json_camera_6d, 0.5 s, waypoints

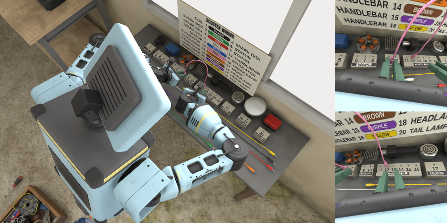R 175 -104 1233, 48 -34 81, 83 47 -30, 18. L 83 -197 1276, 68 -15 71, 56 74 -37, 10. Base. Camera 1189, -10 -41 -91
{"right": {"position": [0.175, -0.104, 1.233], "rotation": [0.278, -0.816, -0.506, 0.830, 0.469, -0.301], "gripper": 0.018}, "left": {"position": [0.083, -0.197, 1.276], "rotation": [0.471, -0.653, -0.592, 0.558, 0.741, -0.374], "gripper": 0.010}, "base": [0.000, 0.000, 0.000]}

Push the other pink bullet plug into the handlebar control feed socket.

{"right": {"position": [0.167, -0.075, 1.184], "rotation": [0.278, -0.817, -0.506, 0.829, 0.469, -0.303], "gripper": 0.018}, "left": {"position": [0.128, -0.198, 1.303], "rotation": [0.470, -0.653, -0.593, 0.558, 0.741, -0.373], "gripper": 0.000}, "base": [0.000, 0.000, 0.000]}
